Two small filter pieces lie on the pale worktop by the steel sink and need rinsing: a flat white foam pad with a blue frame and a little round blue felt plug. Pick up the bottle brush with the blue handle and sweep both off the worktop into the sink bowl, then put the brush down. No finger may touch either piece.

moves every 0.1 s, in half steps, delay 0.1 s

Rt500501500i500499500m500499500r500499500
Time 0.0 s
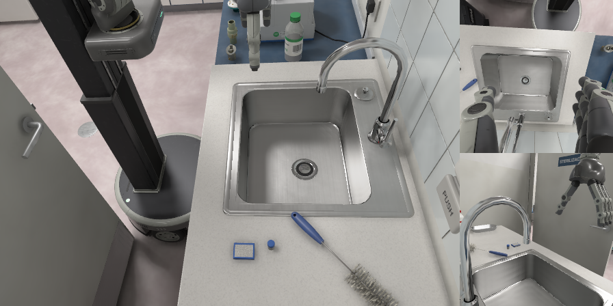C553 R504637447500600500506500600152t500408676i530590678m500590678r470590678e424532492

R499504493500502500500t500509500i500491500m500491500r500491500
R501508482499504498500t500512500i500488500m500488500r500488500
R505518461498510497500t500511500i500489500m500489500r500489500
R507528441499516496500t500508499i500490499m500490499r500490499
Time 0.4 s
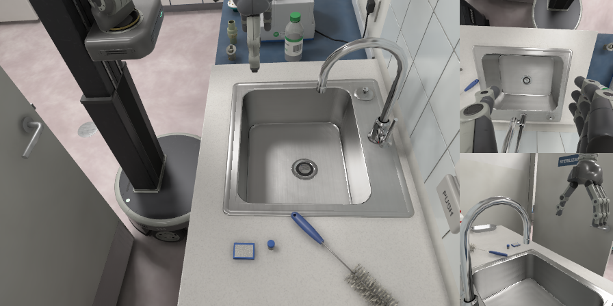C553 R505638444501600499508501600140t500417677i530580679m500580679r470580679e425532491

R509536424498520494500t500507499i500489499m500489499r500489499
R510540413497522492500t500507499i500489499m500489499r500489499
R509542409495522491500t500507500i500488500m500488500r500488500
R509544409495522491500t500507500i500487500m500487500r500487500
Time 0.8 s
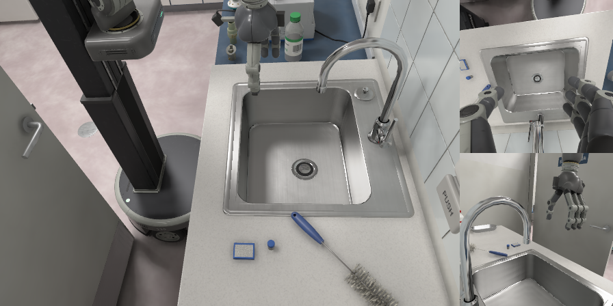C553 R507647426504600498524501597119t500425676i530567678m500567678r470567678e431536484

R509544406498524491500t500508500i500487501m500487501r500487501
R509544406498524491500t500509500i500487500m500487500r500487500
R514544408497524490500t500510500i500488500m500488500r500488500
R518542409497524490500t500510500i500488500m500488500r500488500
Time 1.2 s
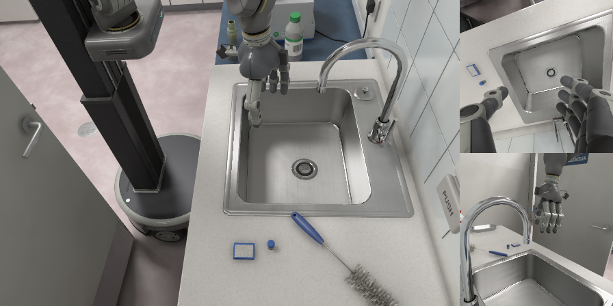C553 R509657406509599495541501591096t500433676i530552678m500552678r470552678e439543473

R522542409497524490500t500511500i500488500m500488500r500488500
R528542409497522490500t500511500i500495500m500495500r500495500
R529542411497522490500t500511500i500495500m500495500r500495500
R532540411497522490500t500511500i500496500m500496500r500496500
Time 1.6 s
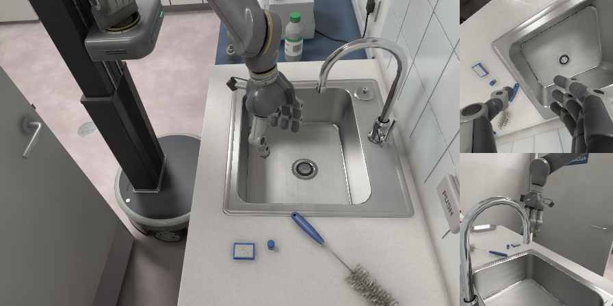C553 R514666386514599492557498582073t500445676i530541678m500541678r470541678e446553461

R533540410498522488500t500512500
R533542410498522488500t500502500i500499500m500499500r500499500
R532542411500522490500t500506499i500496499m500496499r500496499
R533540413500522490500t500504500i500499500m500499500r500499500
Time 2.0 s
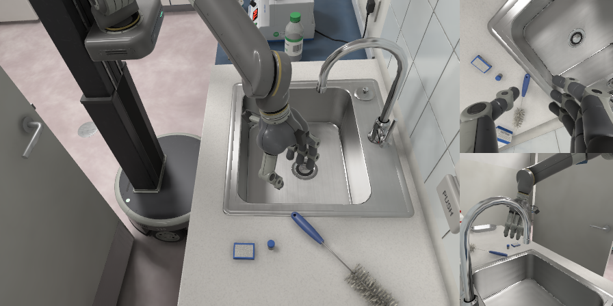C553 R521675366519598489570494571061t500454676i530538678m500538678r470538678e453569449

R531544420498520488500t500505500
R525550429497518490500t500502500
R519552447498512491500t500508498i500497499m500497499r500497499
R514552466498508494500t500502500i500501500m500501500r500501500
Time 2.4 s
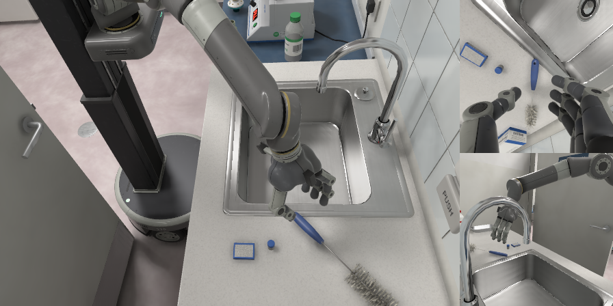C553 R527686349523596487579489561056t500458676i530537678m500537678r470537678e456589437

R508542484i500501500m500501500r500501500
R503530495
R502516499499500498500
hold
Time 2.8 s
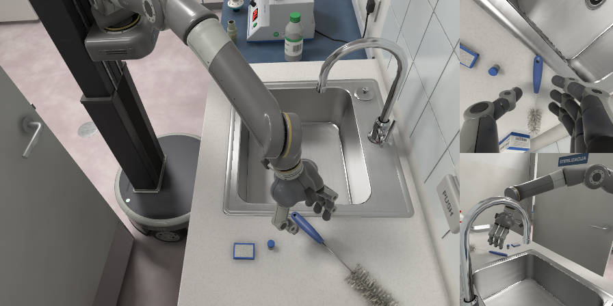C553 R528694346525596486580488559054t500460676i530537678m500537678r470537678e457600434

hold
R501498502
hold
hold
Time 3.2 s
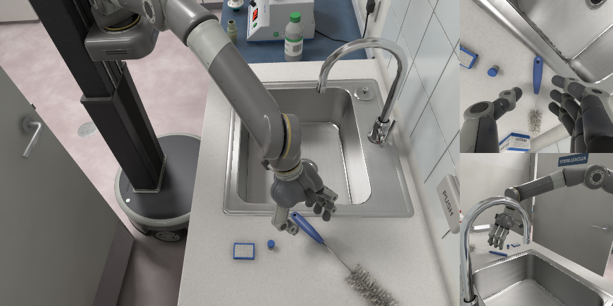C553 R529694346525596485580488559054t500460676i530537678m500537678r470537678e457600433

R504514499t500505500i500495500m500495500r500495500
R509530498
R513540497501500502500t500505500
R515540496t500501500i500500501m500500501r500500501
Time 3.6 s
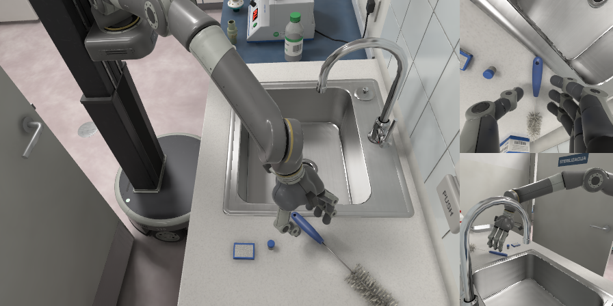C553 R530699345525596486580488559047t500463676i530534678m500534678r470534678e458603433

R512538496t500505499i500498500m500498500r500498500
R509534495t500503500
R505526496t500505499i500497499m500497499r500497499
R503518498t500499500i500499500m500499500r500499500
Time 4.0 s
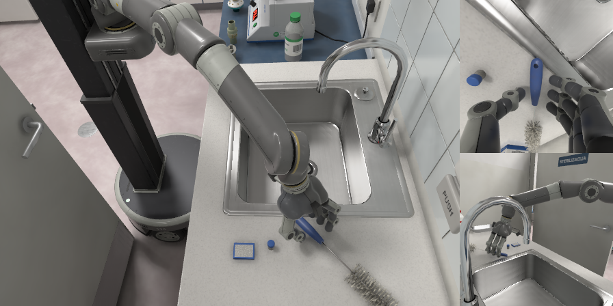C553 R532707345524596486580488559042t500467676i530532678m500532678r470532678e459615431

R503508498t500503500i500498500m500498500r500498500
Rt500499500i500499500m500499500r500499500
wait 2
Rt500504500i500496500m500495500r500495500
hold
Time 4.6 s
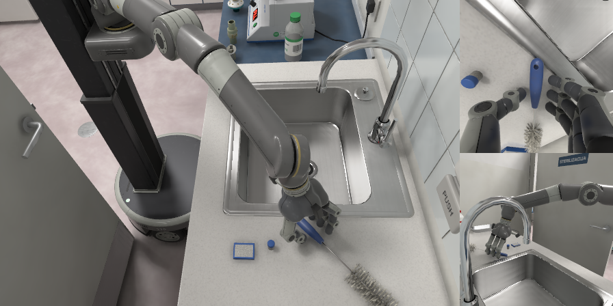C553 R533708344524596486580488559039t500468675i530531678m500530678r470530678e459619431

Ri500496500
Rt500504500i500495500m500496500r500496500
Rt500504500m500496500r500496500
Ri500495500m500496500r500496500
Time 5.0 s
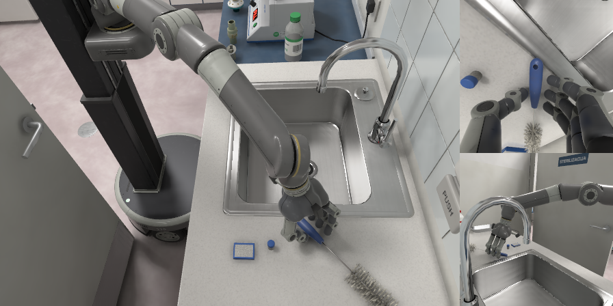C553 R533708344524596486580488559029t500472675i530528678m500525678r470525678e459619431

Rt500504501i500495500m500496500r500496500
Rt500504501i500495500m500496500r500496500
Ri500495500m500496500r500496500
Rt500505500i500494500m500496500r500496500
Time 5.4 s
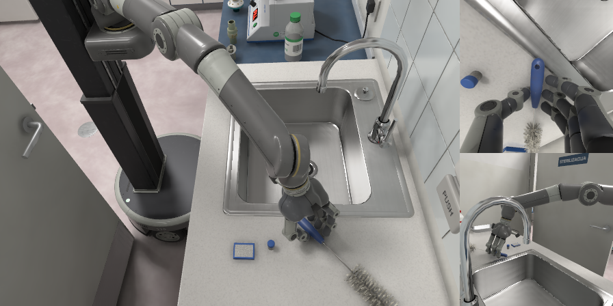C553 R533708344525596486580488559021t500476676i530525678m500520678r470520678e459619431

Rt500501500m500501500r500496500
Ri500494499r500496500
Ri500493499r500496500
Rm500499500r500495500
Rt500502499i500499500r500501500
Rt500507498i500498499m500498499r500499499
Rt500510497i500497499m500496499r500498499
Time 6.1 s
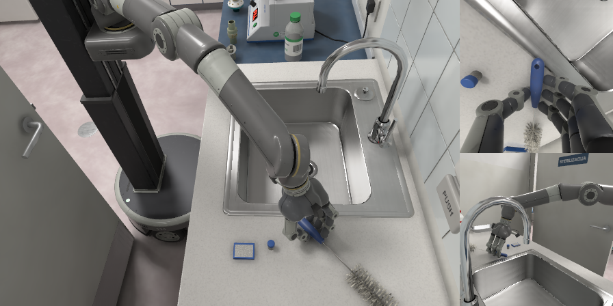C553 R533708344525596486580488559020t500477676i530521678m500520678r470515678e459618431

Rt500511496i500495498m500495498r500496498
Ri500494498r500495498
Ri500493498
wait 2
R498500501
R495498504
R492496512
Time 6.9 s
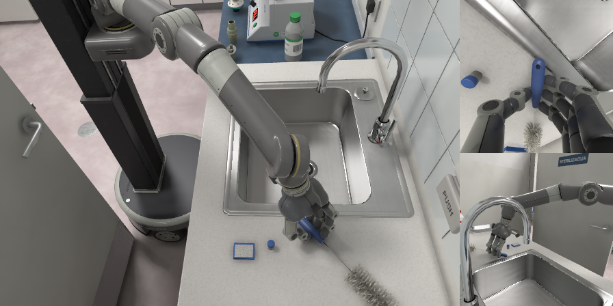C553 R533708344524596486580488558017t500479676i530521678m500520678r470515678e459618431

R486492521
R482492529
R478496533
R478500533e502444519
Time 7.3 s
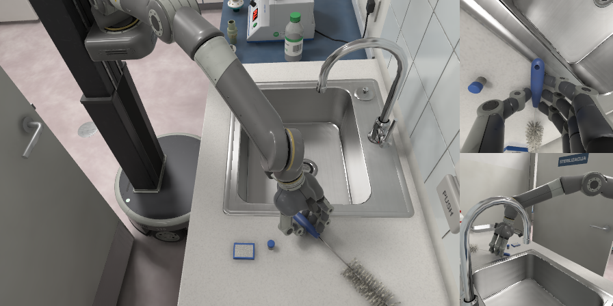C553 R530707348525596486580488559017t500479676i530520678m500520678r470515677e459606433

R481500528
R488500520
R493500511
R497502505
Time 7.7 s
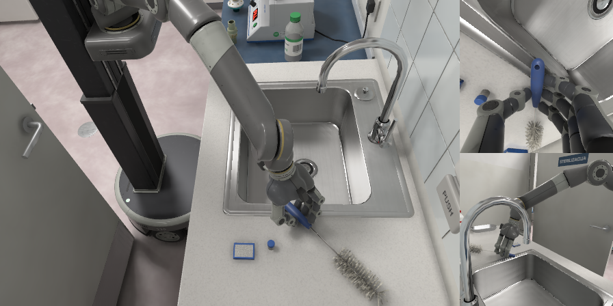C553 R526707354525596486580488559017t500479676i530520678m500520678r470515677e458595436

hold
hold
Rt500505498i500498499m500497499r500498499
R498500501501500502500t500500501i500499500m500499500r500500501
R500500503504500505500t500498500i500502500m500502500r500502500
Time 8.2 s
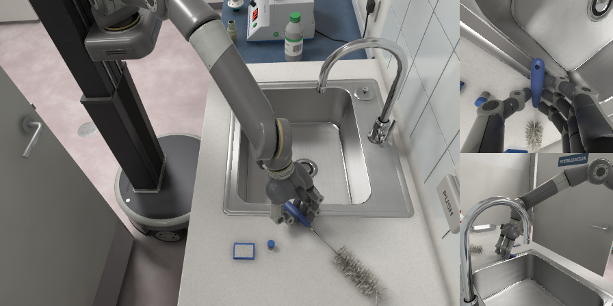C553 R525707355524596486580488559017t500479676i530521678m500520678r470514677e458595437

R501502504507500509500t500497500i500503500m500503500r500503500
R499504506511498517500t500496499i500504500m500505500r500505500
R497504510513498523500t500492500i500508500m500508500r500511500
R499504508513500520500t500491500i500507500m500508500r500513500
